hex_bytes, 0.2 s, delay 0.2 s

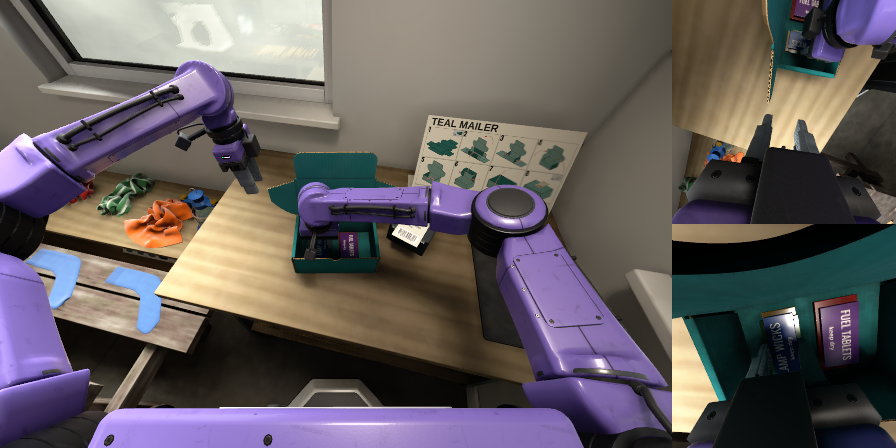R -42 593 393, 0 98 17, 100 0 1, 38. L -196 397 434, 13 99 -1, 0 -2 -100, 33. Base. Head 0 52. Camera 636, 0 79 62, 100 0 0

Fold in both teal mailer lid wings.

8008008008008008006E6800800800800800800A59800800800800800
